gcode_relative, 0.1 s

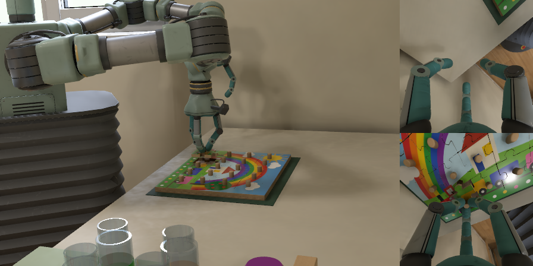R 455 -46 54, 0 0 -100, -99 11 0, 7, tips 0 -11 146, 10 6 146, -10 6 147. L 566 186 155, 0 0 -100, -77 -64 0, 60, tips 0 38 147, 33 -19 146, -33 -19 146. Base. Camera 78 -1376 439, 26 93 -24, 96 -28 -5

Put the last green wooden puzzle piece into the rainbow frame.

T1 G91 G1 X0.6 Y-1.3 Z0.0 A0.0 B0.0 C0.0 S0.0
T2 G91 G1 X-0.2 Y-0.6 Z0.5 A0.0 B0.0 C0.0 S59.6
